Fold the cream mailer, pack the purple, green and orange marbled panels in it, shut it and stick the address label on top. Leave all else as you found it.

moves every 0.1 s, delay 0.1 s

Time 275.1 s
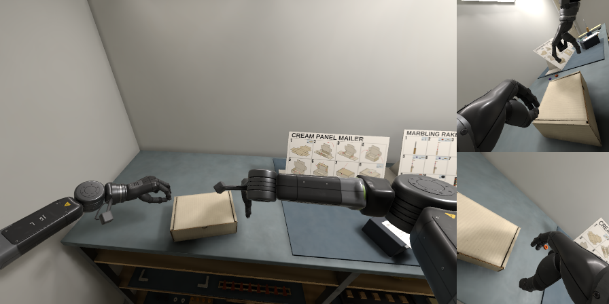C535 R517625348500600500500500600075t515502624i524592625m506592625r490540566l479539559e594570302 L443627355546586523432551447001t515461623i523444625m506445625r490460565l479461559e374587262 E500535

L500499499
hold
hold
R502499499
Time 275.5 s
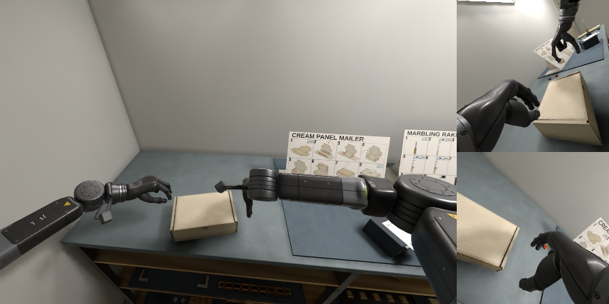C535 R517625348500600500501500600075t515502624i524592625m506592625r490540566l479539559e594570302 L443627354546586523432551448005t515463625i524444626m506443625r490460566l478461559e375587262 E500535

R502499498 L502499499
hold
hold
hold
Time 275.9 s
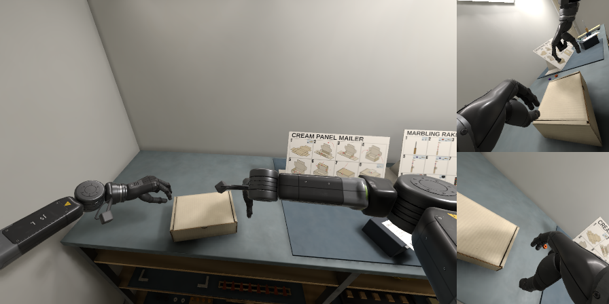C535 R517625347500600500501500600075t515502624i524592625m506592625r490540566l479539559e594570302 L443627354546586523432551448005t515463625i524444626m506443625r490460566l478461559e375587262 E500535

hold
Rt500497500i498503500m499491498
Rt500493500i496508500m498473489
Rt500489499i493511499m499456466
Rt500489498i493510498m501464459
Rt500493499m501482465
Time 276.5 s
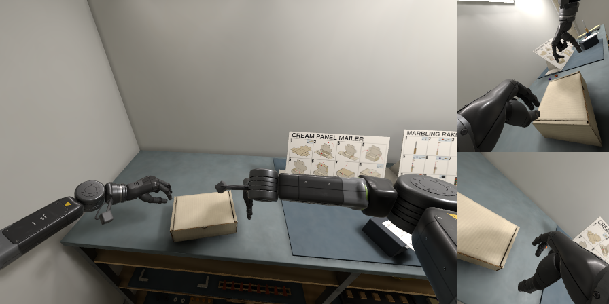C535 R517625347500600500501500600071t515495624i520601625m505562611r490540566l479539559e594570302 L443627354546586523432551448005t515463625i524444626m506443625r490460566l478461559e375587262 E500535

hold
Rm500499492
hold
R508499497t500503501i500496501
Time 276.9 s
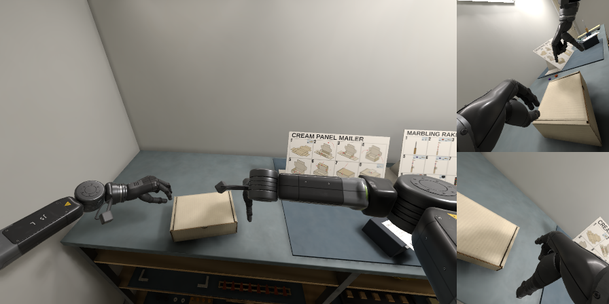C535 R517625347500600500501500600072t515488623i515606623m506544576r490540566l479539559e594570302 L443627354546586523432551448005t515463625i524444626m506443625r490460566l478461559e375587262 E500535

R528499489502499500500t500509501i500491502
R548499481504497500500t500511501i500488501
R560500475505497501500t500512500i500486500e557495458
R560500475504497501500t500511500i500488500
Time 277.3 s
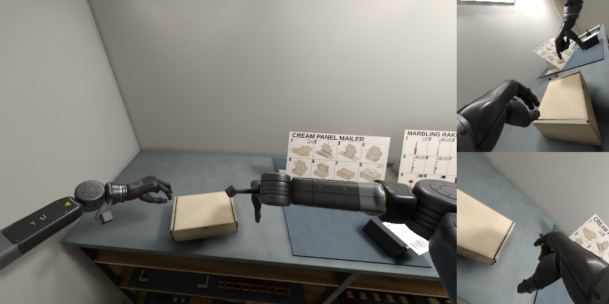C535 R527625344501600502499498600059t515496624i515597625m506544574r490540566l479539559e604570296 L444627354546586523432551448005t515463625i524444626m506443625r490460566l478461559e375587262 E500535

R559500476504497501500t500512500i500487500
R558500476504497500500t500514500i500487500
R559500476504497500500t500512500i500488500
R559500476504497501500t500510500i500488500
